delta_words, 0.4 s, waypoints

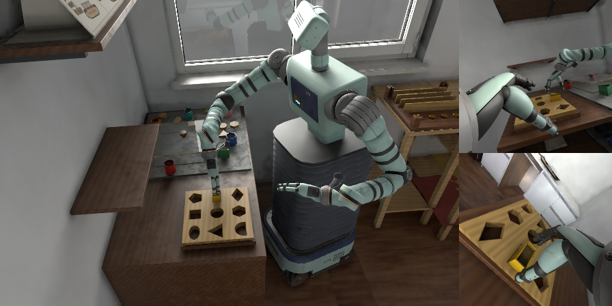R -108 916 928, -1 100 0, 10 0 -100, 71, tips 13 -2 105, 20 81 105, 6 81 106. L 172 843 813, -53 61 58, 83 53 20, 81, tips 13 10 103, 18 -89 104, 3 -90 105. Base. Camera 1005, -4 63 78, 100 6 0

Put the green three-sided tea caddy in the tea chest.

R right 10 up 30 away 100 ccw 18 close 8t499501500i500498500m500498500 L left 1 away 1 tipnear 1 B500500500
